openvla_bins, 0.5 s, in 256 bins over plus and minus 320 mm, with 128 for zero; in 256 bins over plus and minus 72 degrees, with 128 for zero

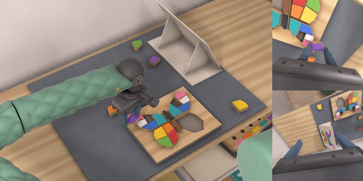R 353 -322 1170, 0 67 75, -89 35 -31, 110. L -18 88 1265, 0 67 75, -73 51 -46, 44. Camera 1092, 0 -66 -75

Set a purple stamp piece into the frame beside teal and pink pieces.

128 128 128 128 128 128 255 147 119 137 128 74 67 94
